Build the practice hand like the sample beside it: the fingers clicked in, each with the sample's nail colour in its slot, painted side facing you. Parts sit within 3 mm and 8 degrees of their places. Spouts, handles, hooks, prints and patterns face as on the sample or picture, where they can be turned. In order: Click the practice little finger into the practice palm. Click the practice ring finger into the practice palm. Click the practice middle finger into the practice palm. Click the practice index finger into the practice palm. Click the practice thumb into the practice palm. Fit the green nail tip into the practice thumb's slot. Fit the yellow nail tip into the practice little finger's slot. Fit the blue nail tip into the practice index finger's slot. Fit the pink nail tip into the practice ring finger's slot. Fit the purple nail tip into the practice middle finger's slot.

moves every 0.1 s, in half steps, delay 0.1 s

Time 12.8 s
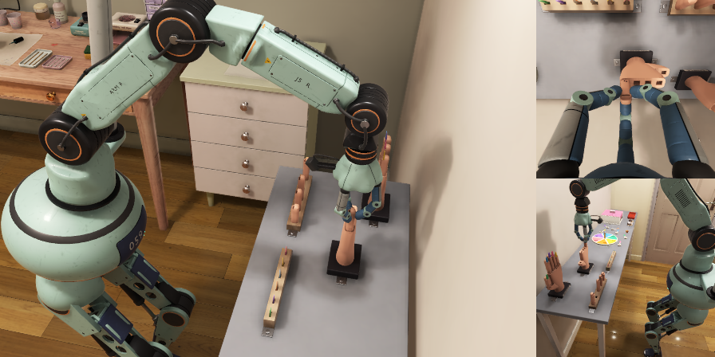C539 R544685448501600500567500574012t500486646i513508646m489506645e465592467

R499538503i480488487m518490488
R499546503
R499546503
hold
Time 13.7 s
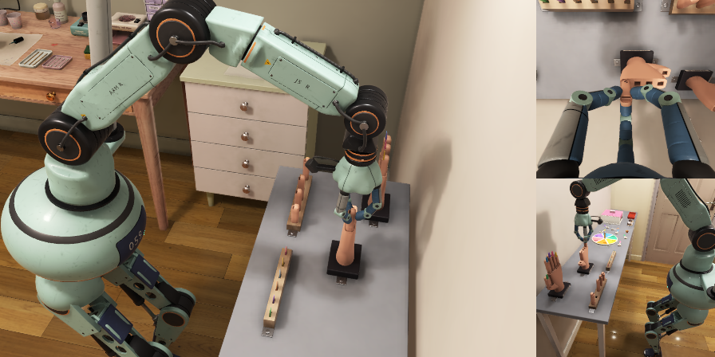C539 R544686448501600500567500574012t500486645i512509644m489507644e465592467

R499502503t500504498i495497498m505497498
R499502503t500499500i501501500m500500499
Rt500497499i502502499m498501499
Rt500498499
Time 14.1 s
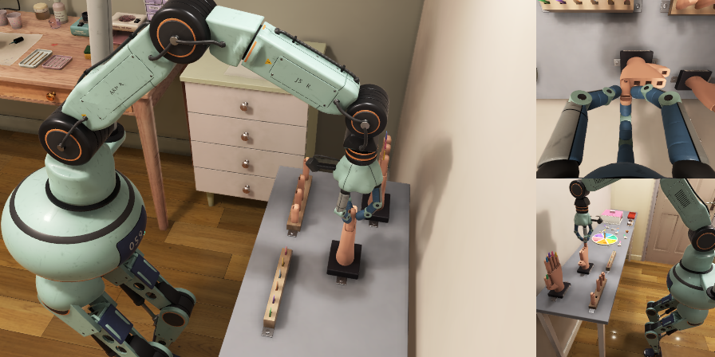C539 R544685448500600500567500574015t500484646i513509645m488507645e465592467

hold
Rm500501500
Rt500500501i499499501
Ri499499500
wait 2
R499480503
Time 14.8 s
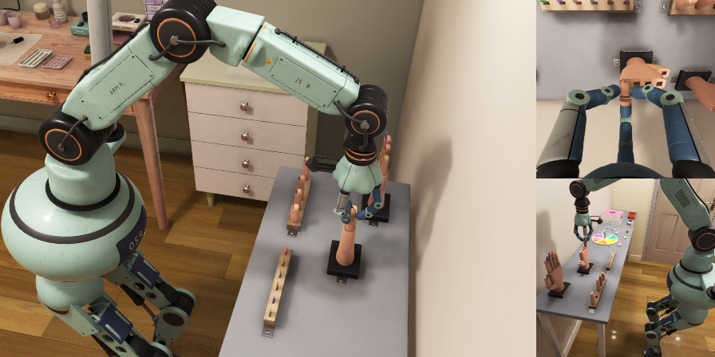C539 R544686448500600500567500574018t500483646i514510644m486508644e465592467

R497458509
R490456538t500501499
R481470568t500498500i502501501m499500501
R477498588t500496500i504501501m497501501
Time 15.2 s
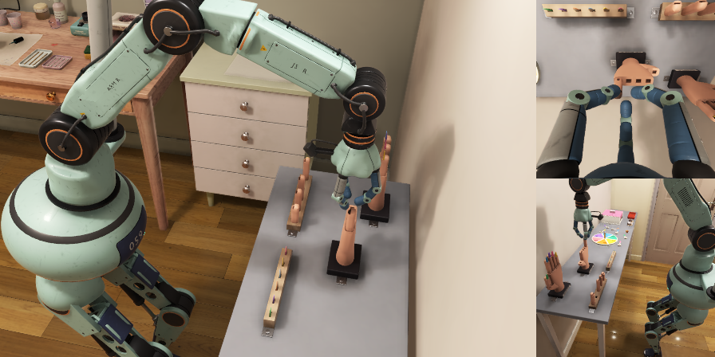C539 R543678454500600500567500574017t500483645i513510644m486509644e462589469

R474522597t500496501i505501502m496502502
R475536599t500497501m496502502
R475538596i503501501m496502501
R474540597
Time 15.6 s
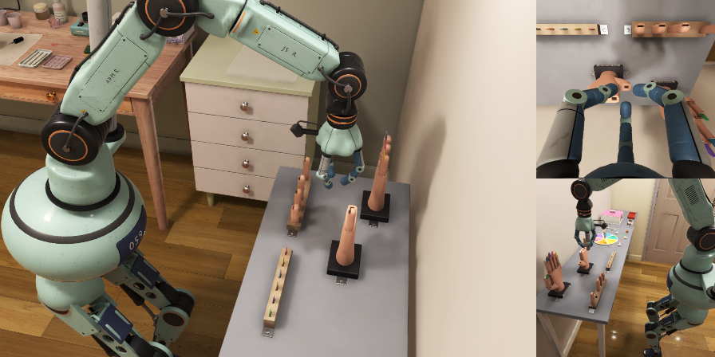C539 R537683475500600499567500574026t500478646i518511646m483510646e458584477

R474540594
R475540596
R475540599
R475540599
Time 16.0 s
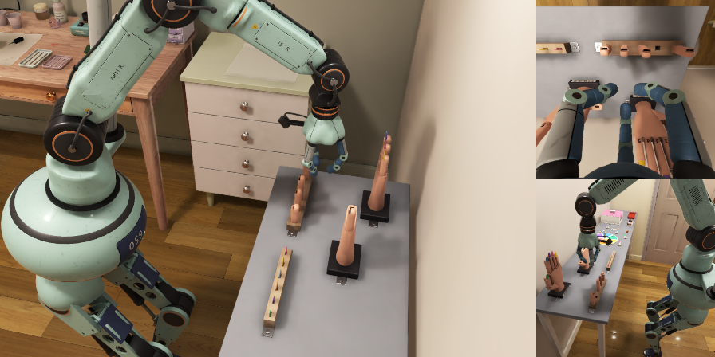C539 R531692497500600499567500574029t500478647i519511646m481511646e457583485

R478540597
R484538595
R490536589
R498528569
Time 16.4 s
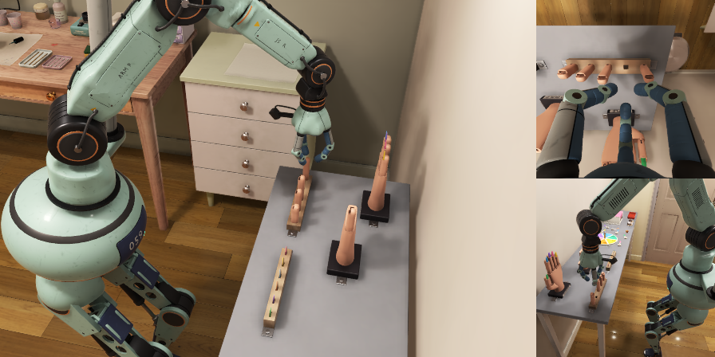C539 R527701518500600499567500574029t500478647i519511646m481511646e460586494

R504518545
R503510522
hold
R500500500
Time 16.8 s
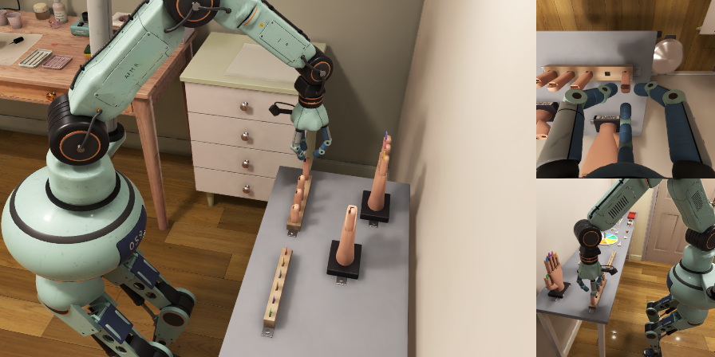C539 R527704527500600500567500574029t500478647i519511646m481511646e462589500

hold
hold
R502510499
R502520499
R500524500
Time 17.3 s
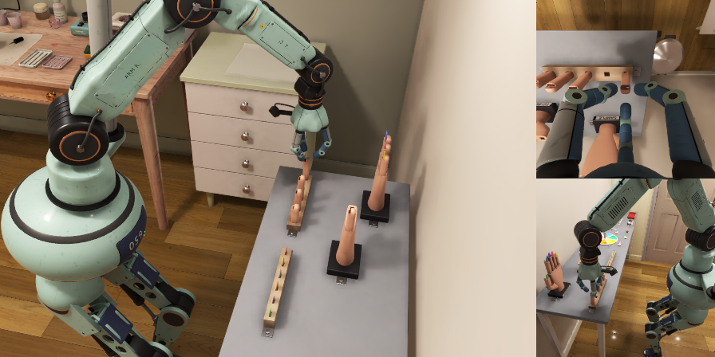C539 R527706527500600500567500574029t500478647i519511646m481511646e463590500

R500524500
R500522500
R500518500
R500510500
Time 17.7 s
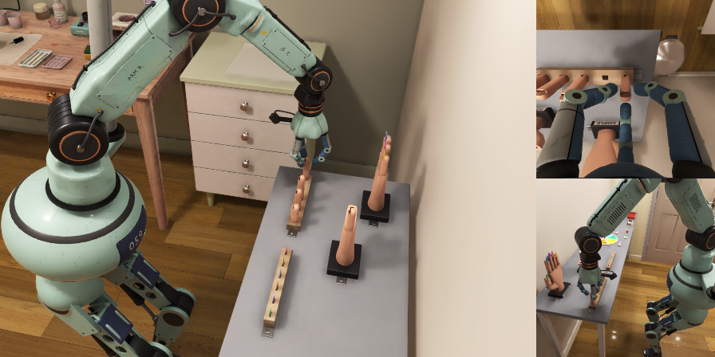C539 R527711527500600500567500574029t500478647i519511646m481511646e465592500

R500504500
hold
Rt500505500i497498501m503498501
hold
Rt500505500i496497500m504498500
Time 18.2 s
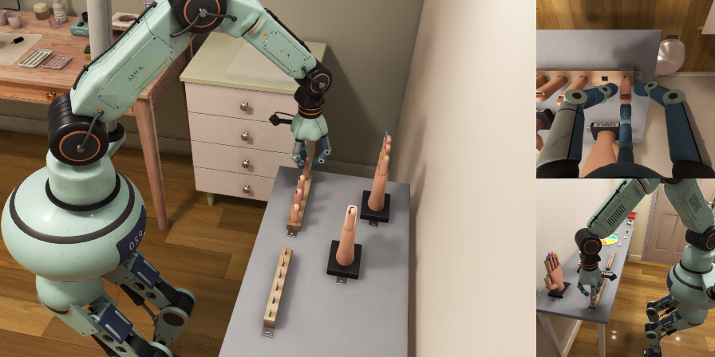C539 R527712527500600500567500574028t500479647i519511646m481511646e465593501

Rt500505500i495497500m505497500
Rt500505500i495497500m505497500
Rt500501500i499499500
Rt500502499i497498498m502499499
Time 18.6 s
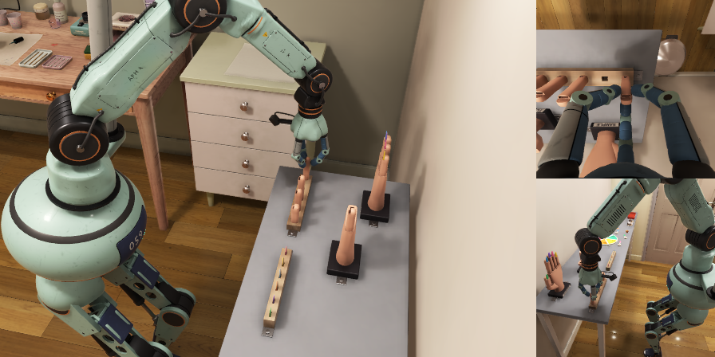C539 R527712527500600500567500574018t500484647i515509648m485509647e465593501

Rt500506497i492495495m506497496
Rt500507497m507496496
Rt500507497i492495496
Rm506497497
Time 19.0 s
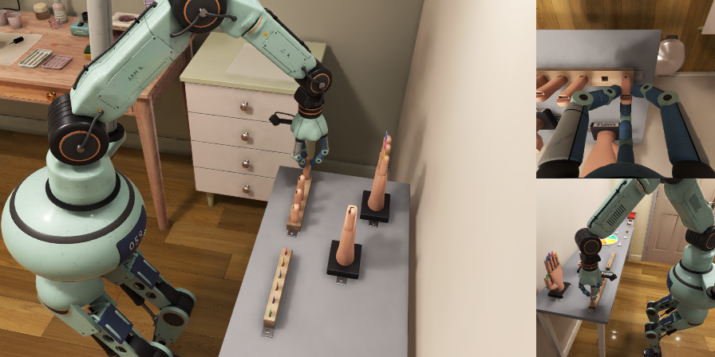C539 R527712527500600500567500574016t500485647i514509647m487508646e465593501

hold
Ri493494496
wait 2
R500488500
R499474498
